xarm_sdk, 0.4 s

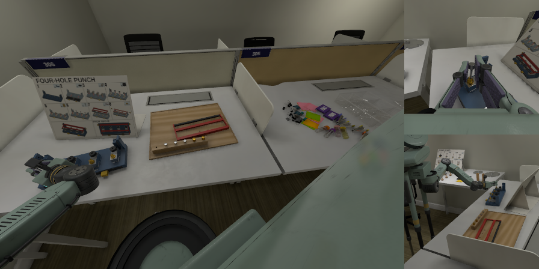R 735 337 106, 72 67 -18, 69 -72 7, 13. Base. Head -32 48. Camera 223 -42 543, 57 -36 -74, -53 -85 0
arm.set_servo_cartesian([735.3, 336.8, 106.1, 157.6, -79.0, 65.4])
arm.set_gripper_position(90)
base.move(0.0, 0.0, 0.0)
head.move(-32.1, 48.0)

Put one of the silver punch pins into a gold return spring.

arm.set_servo_cartesian([735.2, 337.6, 100.9, 157.8, -79.0, 65.3])
arm.set_gripper_position(0)
base.move(0.1, 0.1, 0.0)
